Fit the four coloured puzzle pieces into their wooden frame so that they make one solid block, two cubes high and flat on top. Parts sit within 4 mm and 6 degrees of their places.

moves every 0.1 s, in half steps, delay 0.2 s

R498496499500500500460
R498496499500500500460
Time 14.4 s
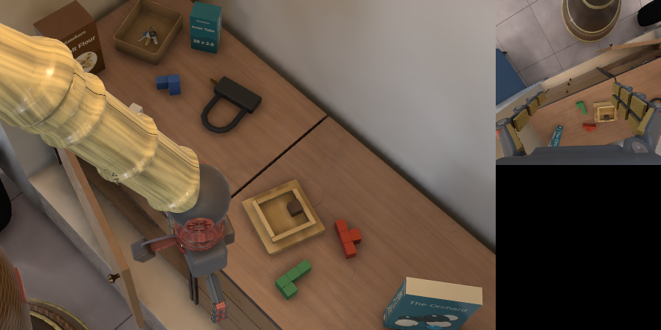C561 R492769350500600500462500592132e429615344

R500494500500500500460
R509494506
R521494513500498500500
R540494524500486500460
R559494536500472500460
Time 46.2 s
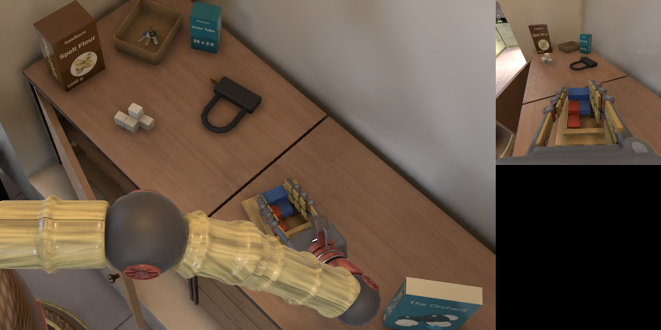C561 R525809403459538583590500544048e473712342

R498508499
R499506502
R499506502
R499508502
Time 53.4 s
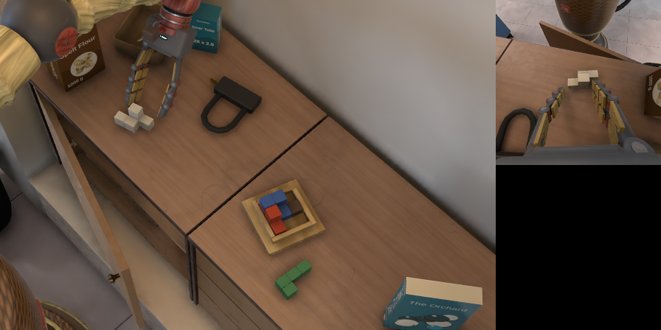C561 R459819463471579447413501549060e429710423

R496502494
R498500495
hold
hold
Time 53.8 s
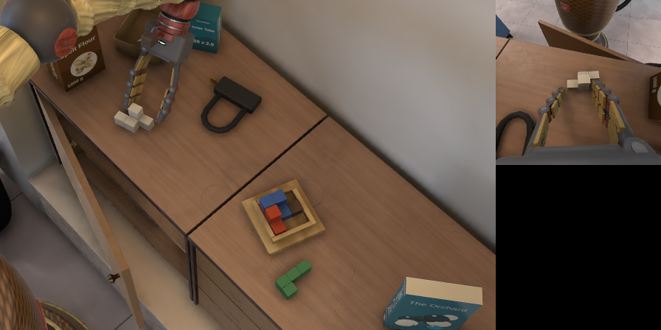C561 R459820463471579446413501549058e429710423

hold
hold
R499496497500500500493
R499496497500500500504
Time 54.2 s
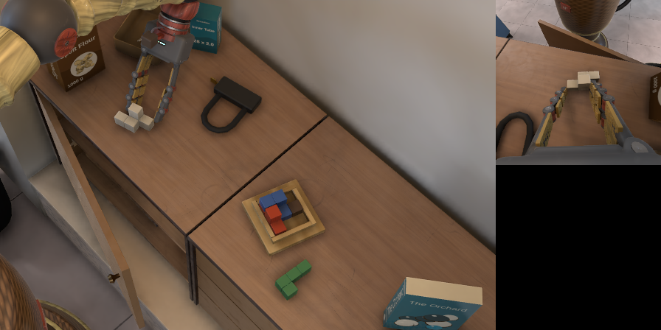C561 R459821462471579446413501549048e429710423

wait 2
R499494497
R499490497
R500480496
R503466493499500497500
R516450483497506492500
R530438473493512484500
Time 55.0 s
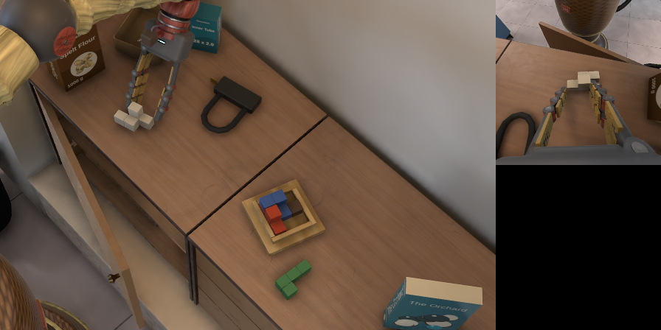C561 R459817462471579446413502549048e429708422

R540438464489522474500
R542442459485528466500
R543446457483532461500
R545448458484532459500
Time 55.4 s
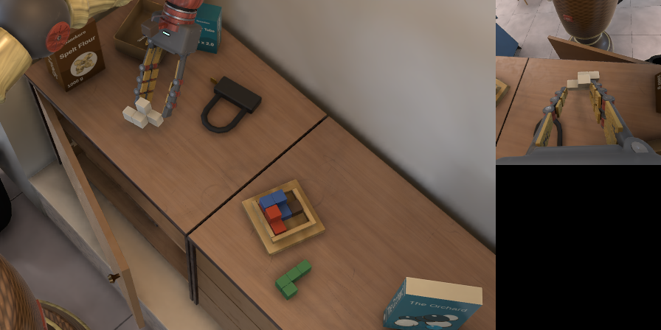C561 R467805455478580445423520560048e429699416

R546452456485532457500
R547456452487534456500
R548464450489534457500
R550468451489532457500
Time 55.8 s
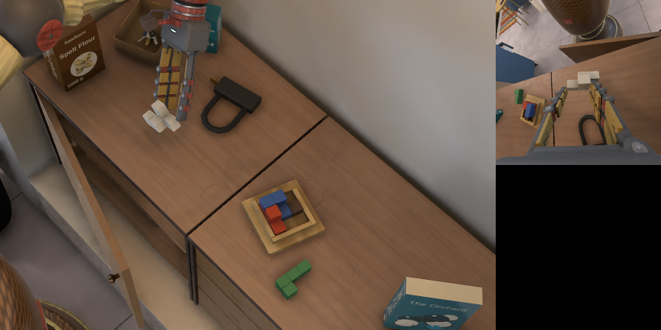C561 R477796446489580441450547573048e429691411

R550476451490532455500
R550480451492532456500
R548486450494532455500
R548488450494530455500
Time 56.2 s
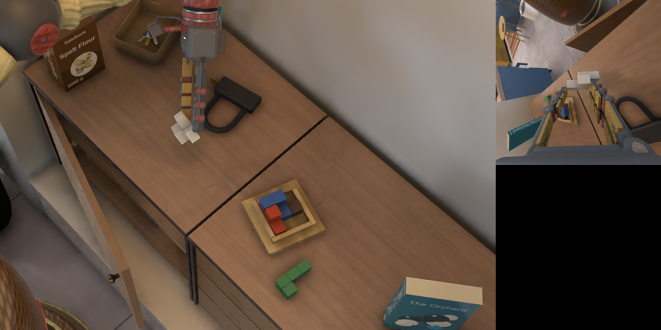C561 R488791436499578437487562577048e429687406

R548490450496530455500
R548492450497530454500
R547494452500530452500
R545498451500530452500
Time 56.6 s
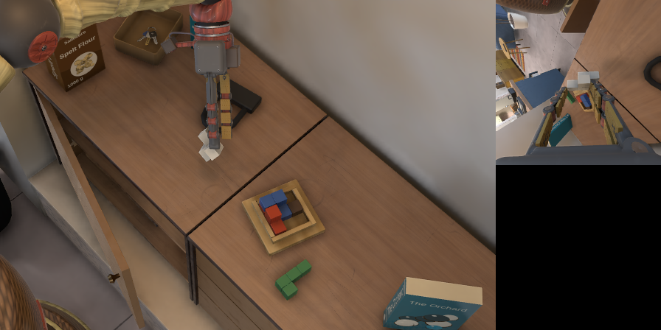C561 R498789427509575434521563575048e430686403

R544498453501528453500
R543502452501528453500
R544504453504528452500
R544508453506528453500
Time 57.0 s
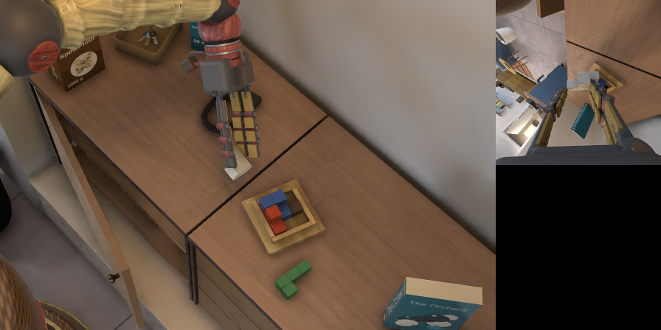C561 R509789416521570431560546565048e432685398

R544510453506526453500
R544516453506526453500
R546520454507522455500
R545526458507518462500
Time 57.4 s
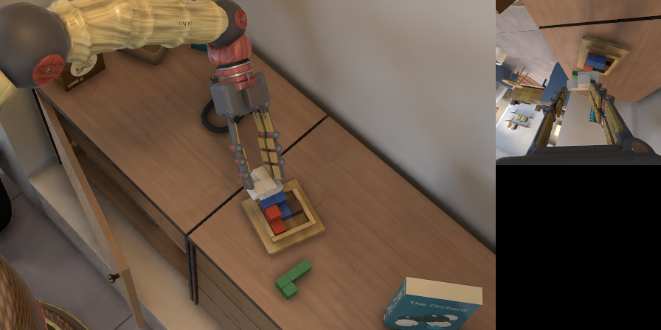C561 R519792407530564429584518552048e434687395

R532528468505512476500
R517528483502504490500
R507518492
R500508496
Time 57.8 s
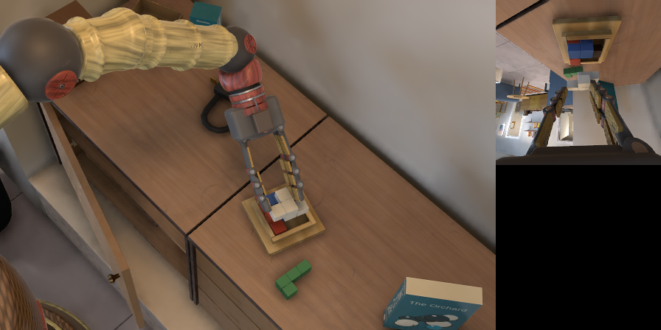C561 R526798400535561429590500544048e438692394

hold
hold
hold
hold
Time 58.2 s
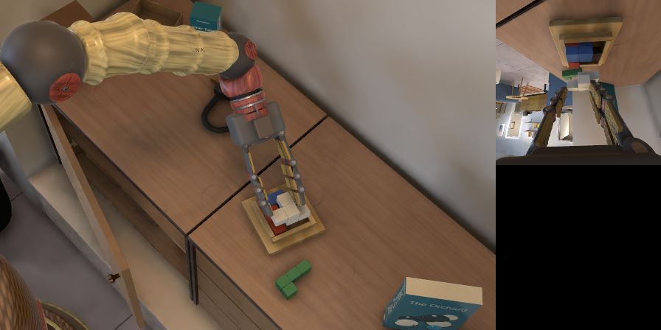C561 R527800400535561429590500544048e438693394

R500498500
R502498501
R501500503
R501500503
R501500503500498500500
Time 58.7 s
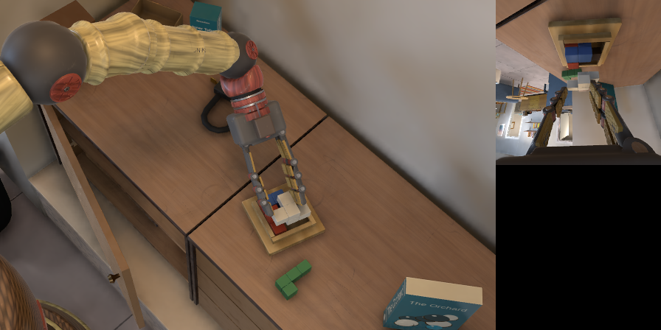C561 R527800400535561429590500544048e439693394

R502500501
R500502500
R500506500
R501508498
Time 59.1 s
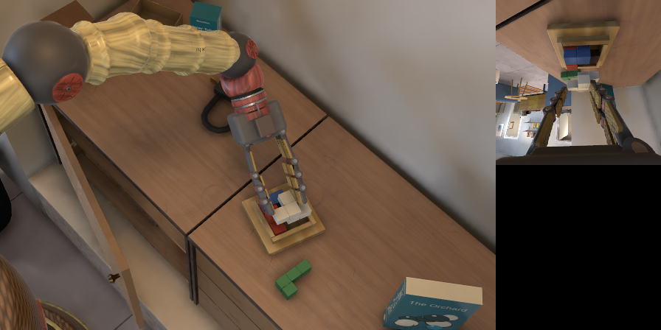C561 R527801401536561429589500545048e439694395

R499508497
R499506497
R498506499
R499508497
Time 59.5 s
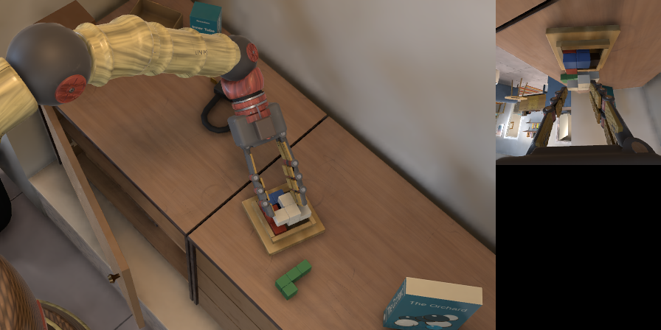C561 R527804401536561429589500545048e439696395

R499508497
R499508497
R499508497
R499508497
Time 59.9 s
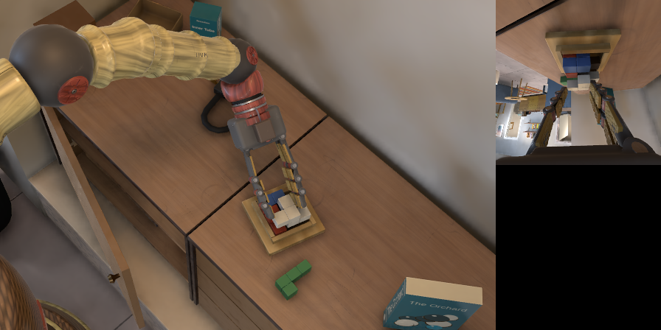C561 R528806401536561429589500545048e440697395

R499508497
R498506499
R498506499
R499508497
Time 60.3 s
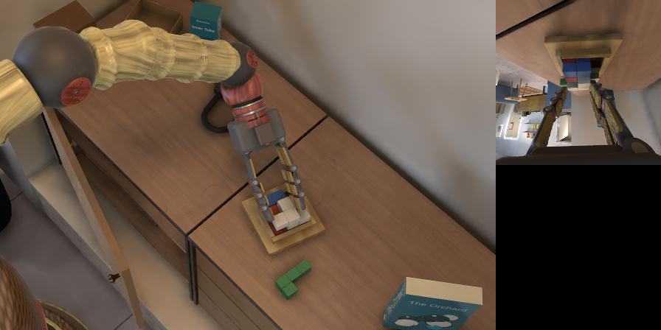C561 R527809401536561429589500545048e441699396

R499508497
R501508498
R500504500
R499502497
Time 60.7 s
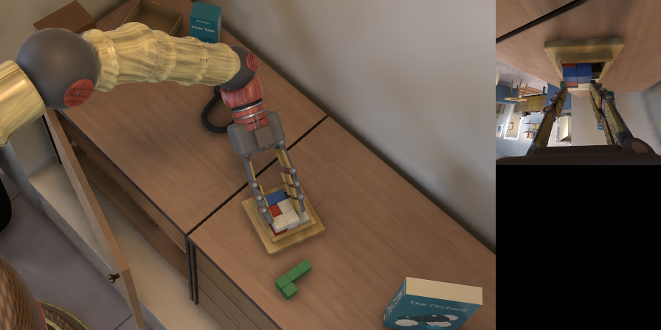C561 R527811401536561429589500545048e441700397

Re500522500
R499496497
hold
hold
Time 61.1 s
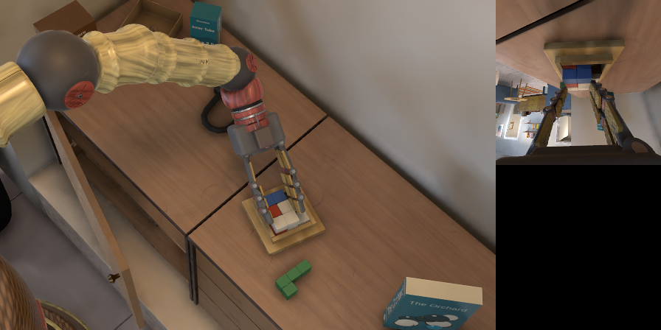C561 R527811401536561429589500545048e441701396

hold
hold
hold
R498496499500500500511
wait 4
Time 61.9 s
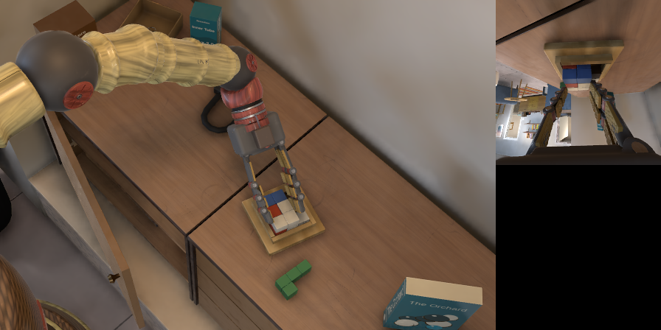C561 R527811401536561429589500545048e441701396

hold
hold
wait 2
R497494501
R495488507
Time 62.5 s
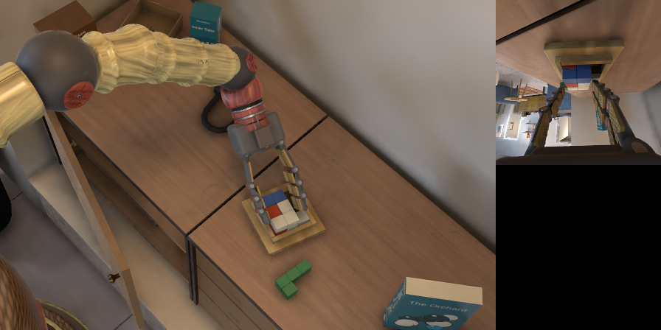C561 R527811402536561429589500545059e441701396

R492478514
R489464517
R489454517
R491452512
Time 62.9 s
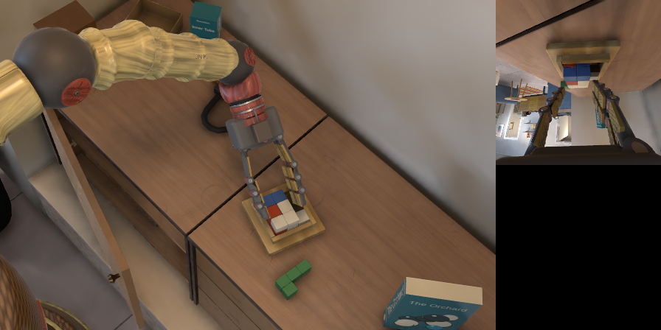C561 R526807404536561429589500545059e439699397

R494458504
R497470501
R500482500
hold
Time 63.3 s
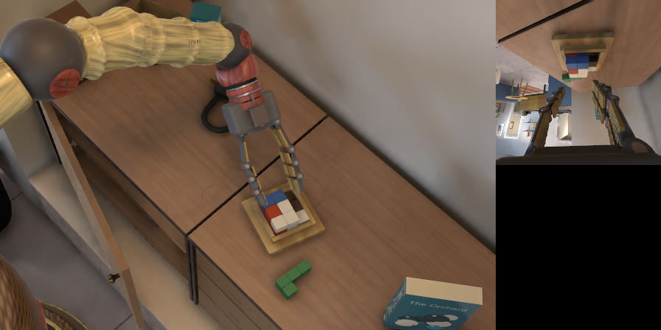C561 R525799406536561429589500545059e437694396

hold
hold
B498502500
B493509500
B486518500
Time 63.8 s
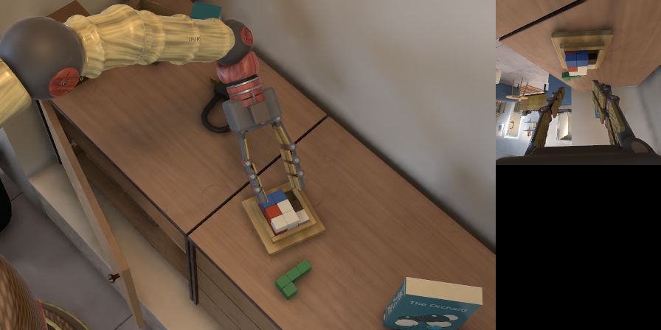C561 R525799407536561429589500545059e437694396

B478527500
B472535500
B469540500
B467542501
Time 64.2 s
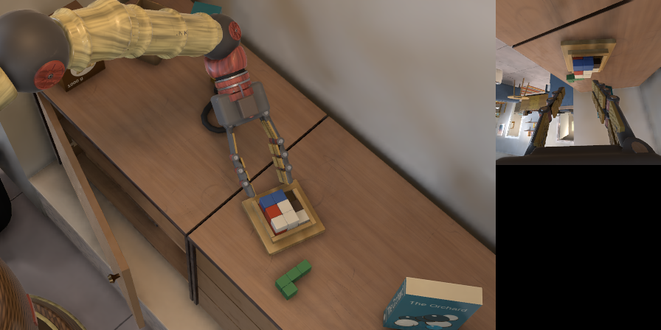C561 R515799412535561429589500545059e424694403

B467542501
B468539500
B472534500
B478527501
